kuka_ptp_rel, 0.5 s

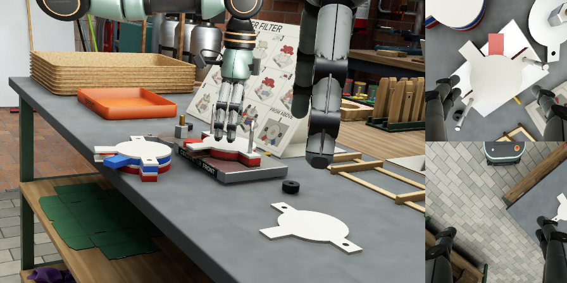R joints 43 -17 72 -14 -115 -84, 599 -108 230, 0 0 -100, 0 100 0, 126, tips 0 -75 146, 12 74 147, -12 74 147. L joints 14 34 80 33 -95 -99, 480 466 80, 0 0 -100, 6 100 0, 116, tips 0 67 145, 12 -66 147, -12 -66 147. Torso joints 813. Base. Camera 572 -516 317, -12 96 -27, 99 15 9

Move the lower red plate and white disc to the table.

R: PTP_REL {A1 0.03, A2 -0.03, A3 -0.07, A4 -0.03, A5 0.03, A6 0.02}
L: PTP_REL {A1 0.28, A2 -2.45, A3 -5.47, A4 -2.45, A5 4.59, A6 -2.36}
L: GRIP(90.6)
L: SET_thumb({thumb_x 0.0, thumb_y -9.2, thumb_z 0.6})
L: SET_index({index_x 0.0, index_y 11.9, index_z 0.1})
L: SET_middle({middle_x 0.0, middle_y 12.0, middle_z 0.1})
